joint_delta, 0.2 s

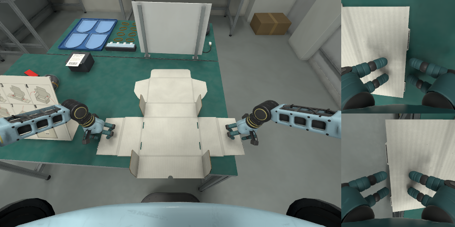R joints 73 62 -114 92 87 -48 -59, 422 -318 -5, 0 14 -99, 0 99 14, 36, tips 19 -26 111, 19 26 111, -19 26 111, -19 -26 111. L joints 57 63 -92 91 81 -56 -62, 424 319 -3, -1 -14 -99, 0 99 -14, 36, tips 19 26 110, 19 -26 111, -19 -26 111, -19 25 110. Torso joints 721. Base. Head 0 57. Camera 123 0 658, 54 0 -84, 0 -100 0

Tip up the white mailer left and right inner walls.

R501492501505493498516501t500500500i500500500m500500500r500500500 L499491499504494500515501t500501501i500500500m500500500r500503502 B500500500
